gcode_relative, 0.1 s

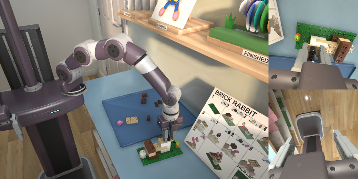R 336 -97 260, 0 0 -100, 0 -100 0, 94. L 443 501 88, -1 0 -100, -13 -99 0, 26. Base. Camera 974 114 742, -78 34 -52, 43 90 -5

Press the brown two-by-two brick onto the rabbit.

G4 P0
